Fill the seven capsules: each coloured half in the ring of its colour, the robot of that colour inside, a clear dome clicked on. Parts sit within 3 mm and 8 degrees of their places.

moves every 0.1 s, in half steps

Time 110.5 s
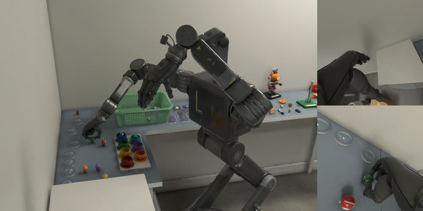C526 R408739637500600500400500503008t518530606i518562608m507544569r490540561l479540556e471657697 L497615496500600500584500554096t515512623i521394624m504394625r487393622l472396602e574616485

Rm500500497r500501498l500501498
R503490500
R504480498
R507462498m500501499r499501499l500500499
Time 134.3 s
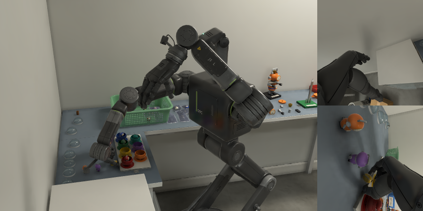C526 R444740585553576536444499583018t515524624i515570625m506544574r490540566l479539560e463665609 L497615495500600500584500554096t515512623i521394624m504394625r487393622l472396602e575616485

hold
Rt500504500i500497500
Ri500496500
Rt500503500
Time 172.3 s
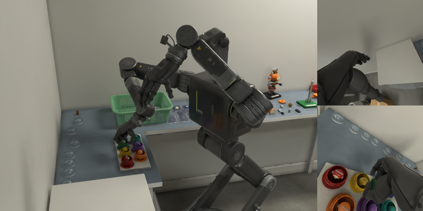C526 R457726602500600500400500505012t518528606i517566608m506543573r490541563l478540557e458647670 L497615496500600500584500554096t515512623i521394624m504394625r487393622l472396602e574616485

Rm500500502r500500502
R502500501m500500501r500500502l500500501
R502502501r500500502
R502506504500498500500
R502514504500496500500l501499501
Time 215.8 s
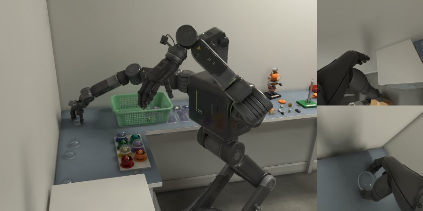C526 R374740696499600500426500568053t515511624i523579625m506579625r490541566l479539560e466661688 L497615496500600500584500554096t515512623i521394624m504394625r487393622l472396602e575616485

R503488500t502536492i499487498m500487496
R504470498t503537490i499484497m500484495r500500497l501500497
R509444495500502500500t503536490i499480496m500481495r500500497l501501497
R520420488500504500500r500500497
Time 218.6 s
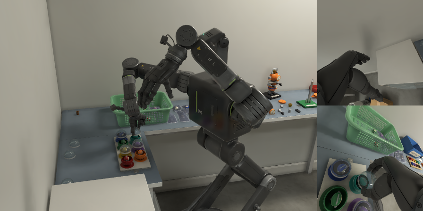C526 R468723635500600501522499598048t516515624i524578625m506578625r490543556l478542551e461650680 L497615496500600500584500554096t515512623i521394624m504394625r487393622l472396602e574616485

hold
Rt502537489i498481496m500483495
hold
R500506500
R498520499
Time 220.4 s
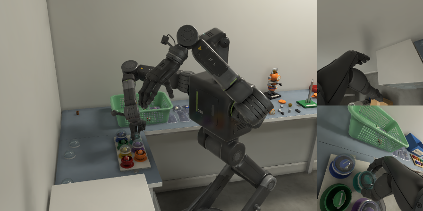C526 R467731635498600501522499598049t516514624i524579625m506578625r490543556l478542551e460654678 L498615495500600500584500554096t515512623i521394624m504394625r487393622l472396602e574616485

R500528500
R499500502500500500500
hold
hold
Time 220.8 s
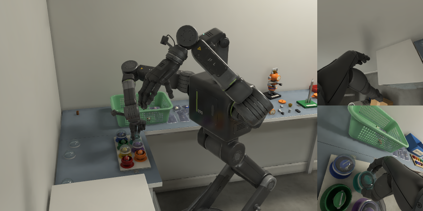C526 R467731635498600501521499598049t515514624i524579625m506579625r490543556l478542551e460654678 L497615496500600500584500554096t515512623i521394624m504394625r487393622l472396602e574616485

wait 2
R500500500
hold
R500498500
R502496501
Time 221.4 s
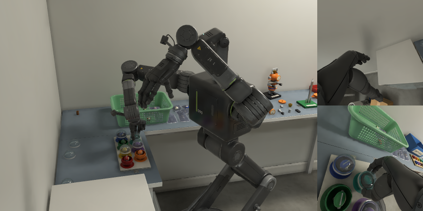C526 R467731635498600501522499598049t515514624i524579625m506579625r490543556l478542551e460654678 L497615496500600500584500554096t515512623i521394624m504394625r487393622l472396602e574616485

R502490501498500499500
R502490501
R502492501
hold
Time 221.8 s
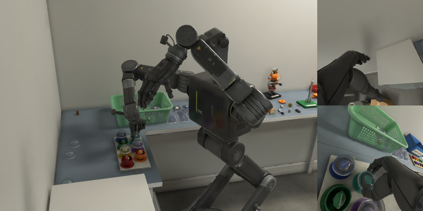C526 R467730635499600501522500598049t515514624i524579625m506579625r490543556l478542551e461653679 L497615496500600500584500554096t515512623i521394624m504394625r487393622l472396602e574616485

hold
Rt504536491i498482497
R501500498t502518497i499491499m500491498
R501504498t499500500i500501500m500500501
R501506498t499499500m500501500
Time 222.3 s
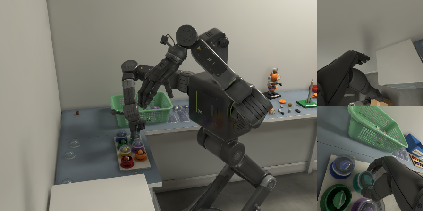C526 R467730635499600501522499598051t516513624i524580625m506579625r490543556l478542551e461653679 L497615496500600500584500554096t515512623i521394624m504394625r487393622l472396602e574616485

R501506498t499499500i500501500m500502500
hold
Rt500503500i500499500m500499500r500498510l501497509
Rt501510499i499495500m500495499r500498509l501497508
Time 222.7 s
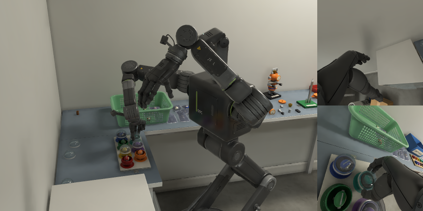C526 R467731635499600501522499598054t515512624i524581625m506582625r490542558l478541552e460654678 L497615496500600500584500554096t515512623i521394624m504394625r487393622l472396602e574616485

Rt501518498i499491500m500491499r500499505l501499504
Rt502523496i499488499m500489498r500500497l500500498
Rt501521497i499489499m500490498r500500497l501500497
Rt501515498i499492499m500493499l501500499
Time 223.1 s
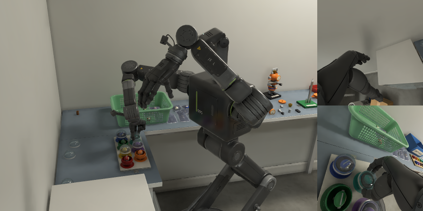C526 R467731635499600501522499598050t515514624i524580626m506580625r490541561l479539555e460654678 L497615496500600500584500554096t515512623i521394624m504394625r487393622l472396602e574616485

R500498500t500505500i500498500m500498500r500500502l500500501
Rt500499500i500501500m500501500
R502496501t500498500i500502500m500501500
R502496501t500498500i500502500m500502500l500500501
R502494501t500498500i500502500m500502500
R500492500t500495500i500505500m500506500r500500501
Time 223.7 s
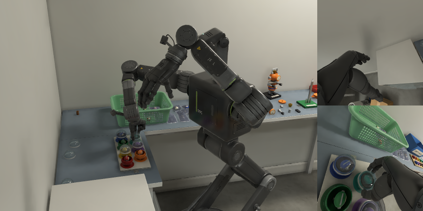C526 R467731635499600501522500598056t514511624i524583626m506583625r490541563l478539557e460654678 L497615496500600500584500554096t515512623i521394624m504394625r487393622l472396602e574616485

R497478500t500494500i500506500r500500502l500500501
R486464498l500500502
R459454497500490500500r500500502
R430456497500480500500m500501500l501500501
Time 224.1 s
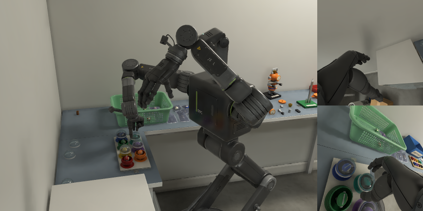C526 R463725635499600501520500598067t514506624i524588626m506588625r490541565l478539559e461651680 L497615496500600500584500554096t515512623i521394624m504394625r487393622l472396602e574616485

R403468498500472500500
R389482496500468500500e496482486
R382490495500466500500
R381494493500464500500
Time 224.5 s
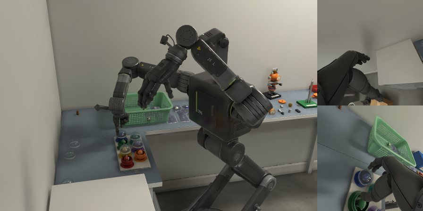C526 R442721634500600500499500600068t514505624i524588626m506588625r490541566l479539559e461648678 L497615496500600500584500554096t515512623i521394624m504394625r487393622l472396602e574616485

R383496494500464500500
R384498495500464503500
R383498494500466503500
R382498495500466503500
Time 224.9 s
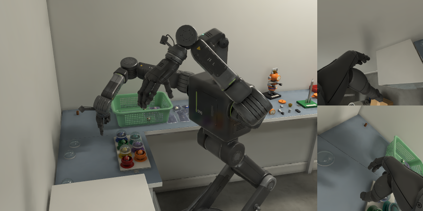C526 R419720632501600500476500597068t514505624i524588626m506588625r490541566l479539559e459648673 L497615496500600500584500554096t515512623i521394624m504394625r487393622l472396602e574616485

R381500493499464502500
R383504494499464502500e488500459
R386518494500464503500
R393530494500466503500
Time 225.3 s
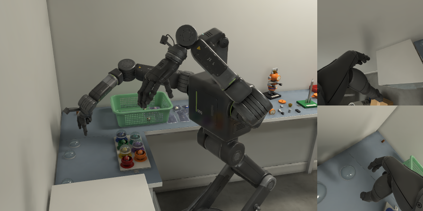C526 R398721631501600500456501590068t514505624i524588626m506588625r490541566l479539559e457648665 L497615496500600500584500554096t515512623i521394624m504394625r487393622l472396602e575616485

R424546497500470503500
R456548497499476502500
R484536497
hold
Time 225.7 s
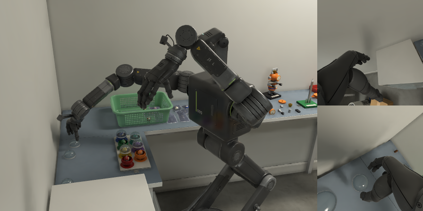C526 R384730631501600500440501580068t514505624i524588626m506588625r490541566l479539559e455654660 L497615496500600500584500554096t515512623i521394624m504394625r487393622l472396602e575616485

R501500498500498503500
hold
hold
R503524500499500502500t501505500i499496500m500495500
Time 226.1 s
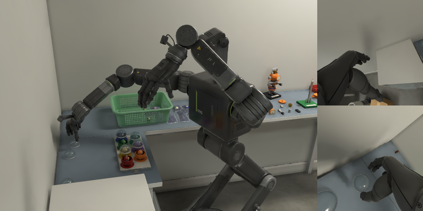C526 R384730631500600501439500580068t514505624i524588626m506588625r490541566l479539559e455654660 L497615496500600500584500554096t515512623i521394624m504394625r487393622l472396602e575616485

R503546500
R504552501t500505500i500496500m500495500
R503534500t500505500i500496500m500495500
R503516500t500504500i500496500m500495500
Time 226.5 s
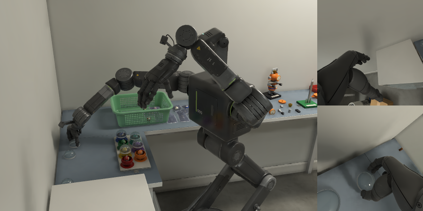C526 R384739631500600500439500580057t515511624i524584626m506583625r490541566l479539559e455658658 L497615496500600500584500554096t515512623i521394624m504394625r487393622l472396602e575616485

Rt500504500i500495500m500495500
Rt500499500i500495500m500500499
Ri500495500m500501500
Rt500507499i500498499m500496499
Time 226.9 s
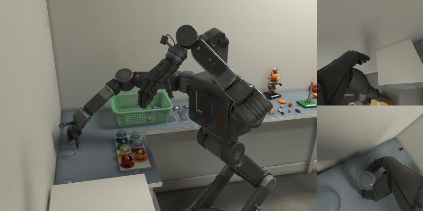C526 R384740631500600500439500580054t515511624i524579626m506581625r490541566l479539559e455659658 L497615496500600500584500554096t515512623i521394624m504394625r487393622l472396602e575616485

R503488500t501523497i499492499m500489498r500500498l500500498
R503472500t503535492i499486498m500483496r500500497
R508450499t503536491i498483497m500483495l501500497
R520428498t503536491i498481497m499480495r500500497
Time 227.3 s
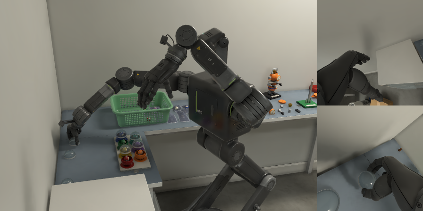C526 R385736631500600500439500580048t515516624i524579625m506579625r490541563l479539557e455656660 L497615496500600500584500554096t515512623i521394624m504394625r487393622l472396602e575616485

R538418495499496502500t503535490i498481496r500500497l501501498
R559420492500492500500l500500498
R581436490500486500500t503536490r500500497l500500498
R595456485500484500500
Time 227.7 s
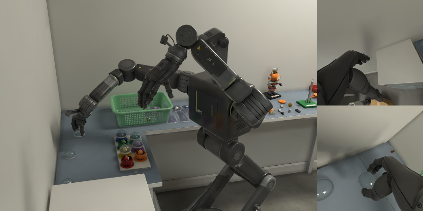C526 R395721629499600500435500576047t515515624i524577625m505577625r490540560l479540555e458648670 L497615496500600500584500554096t515512623i521394624m504394625r487393622l472396602e575616485

R604478485500484500500r500501497l500501498
R606492484501486498500e515490538
R609498484501486498500e513494534
R609498484500484497500m500483495r499501498l500501498e517494527
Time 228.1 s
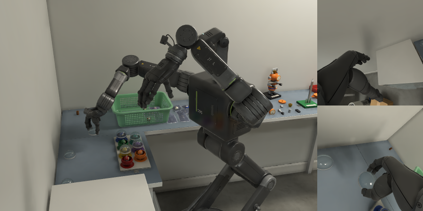C526 R415718626499600500428499569047t515515624i524577625m505577625r490541558l479541553e461646679 L497615496500600500584500554096t515512623i521394624m504394625r487393622l472396602e575616485

R609500484500484497500
R609500484500484497500
R612504484501484498500r500502499
R608508486500484500500
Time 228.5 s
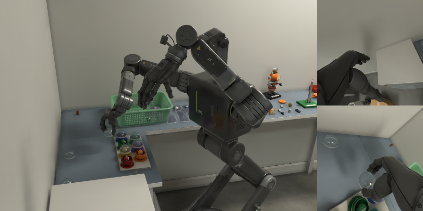C526 R436718623499600500421500561047t515515624i524577625m506577625r490542556l478541551e463646683 L497615496500600500584500554096t515512623i521394624m504394625r487393622l472396602e574616485

R595516485500486500500
R571524489500490497500
R542524493500494497500
R520514498
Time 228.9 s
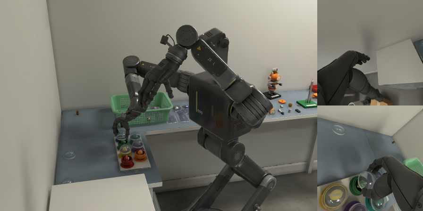C526 R451722621499600500416500555047t515515624i524577625m506577625r490543556l478541551e462648680 L497615496500600500584500554096t515512623i521394624m504394625r487393622l472396602e574616485

R506502499500498500500
hold
hold
R503514500501500498500
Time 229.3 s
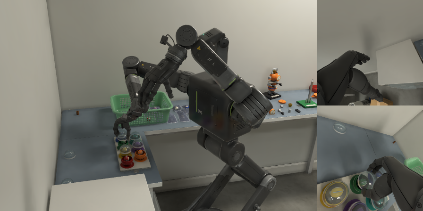C526 R452723621499600499416500554048t515514625i524577625m506578625r490543556l478541551e462648680 L497615496500600500584500554096t515512623i521394624m504394625r487393622l472396602e574616485

R501528498500500497500
R501530498501500496500
R500520500e496502492
R502516501
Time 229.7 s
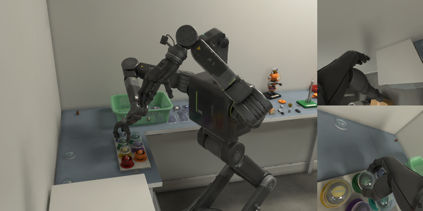C526 R452729621502600500416501554049t515514625i524578625m506578625r490543556l478541551e461650678 L497615496500600500584500554096t515512623i521394624m504394625r487393622l472396602e574616485

R502512501
R503508500
hold
hold
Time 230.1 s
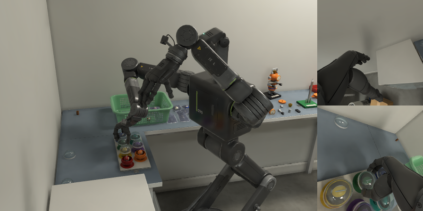C526 R452730621502600500416501554049t515514624i524578625m506578625r490543556l478541551e460650678 L497615496500600500584500554096t515512623i521394624m504394625r487393622l472396602e574616485

hold
R502508501
R502512501
R502518501
R502524501
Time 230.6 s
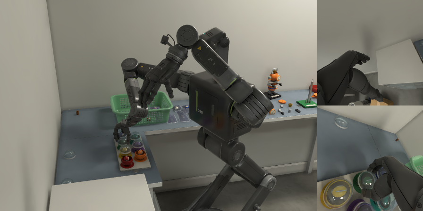C526 R452730621501600500416501554049t515514624i524578625m505578625r490543556l478541551e460650678 L497615496500600500584500554096t515512623i521394624m504394625r487393622l472396602e574616485

R502526501500500497500
R502528501
hold
hold
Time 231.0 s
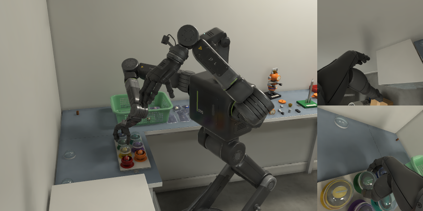C526 R451731621501600499416501554049t514513624i524577625m505578624r490543556l478541551e460651678 L498615496500600500584500554096t515512623i521394624m504394625r487393622l472396602e574616485

R504514501
R504504501
R503496503
R503490500
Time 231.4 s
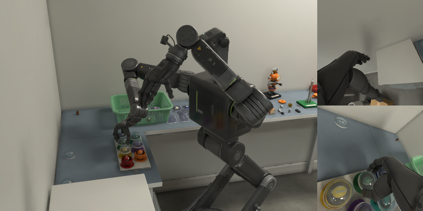C526 R452731621502600500416502554049t515514624i524577625m505578625r490543556l478541551e460650678 L497615496500600500584500554096t515512623i521394624m504394625r487393622l472396602e574616485

R503490500
R503492500
hold
hold
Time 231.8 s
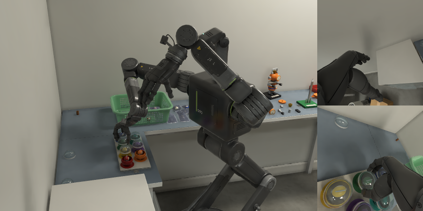C526 R452730621502600500416502554049t515514624i524578625m506578625r490543556l478541551e461650678 L497615496500600500584500554096t515512623i521394624m504394625r487393622l472396602e575616485

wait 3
R502498501
hold
hold
R502498501
hold
hold
R501504498t503533493i498485498m500484496
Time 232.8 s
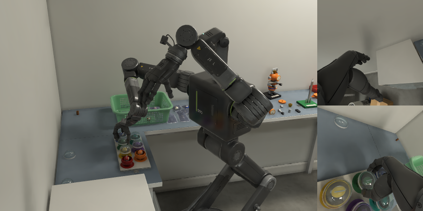C526 R452730621502600500416502554049t515514624i524578625m506578625r490543556l478541551e461650679 L497615496500600500584500554096t515512623i521394624m504394625r487393622l472396602e574616485

R501508498t501514498i499494499m500493498
R502508501t500499500i500501500m500500501
Rt500499500m500501500
Rt500499500i500502500m500502500
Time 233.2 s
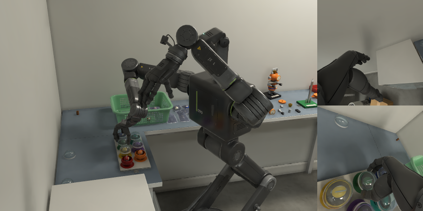C526 R452731621502600500416502554053t515511624i524579625m505579625r490543556l478541551e461651678 L497615496500600500584500554096t515512623i521394624m504394625r487393622l472396602e574616485

Ri500501500
Rt500506500i500498500m501497500r500497510l501498508
Rt501514499i499494500m501494499r500497508l501498507
Rt501517498i499492500m500492499r500499502l500499502
